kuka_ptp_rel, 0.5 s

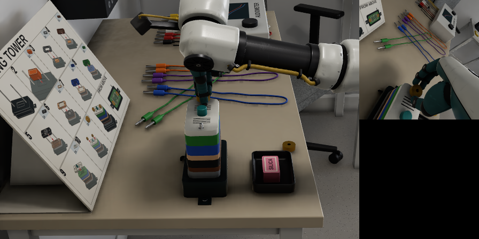R joints 46 1 60 -37 -106 85, 566 -339 999, 1 2 -100, -10 -99 -2, 18, tips 13 31 124, 24 64 124, 6 63 124, -10 42 56, -22 41 51. Torso joints 424. Base. Camera 599 524 1441, 1 -87 -50, -100 3 -8

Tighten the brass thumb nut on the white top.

PTP_REL {A1 3.49, A2 -0.09, A3 -6.66, A4 0.67, A5 -2.83, A6 9.83}
GRIP(28.6)
SET_thumb({thumb_x -2.5, thumb_y -21.6, thumb_z 4.6})
SET_index({index_x 0.9, index_y 11.1, index_z 1.6})
SET_middle({middle_x 0.5, middle_y 11.1, middle_z 2.8})
SET_ring({ring_x 0.3, ring_y 0.0, ring_z 1.1})
SET_little({little_x -0.3, little_y -1.2, little_z 1.4})
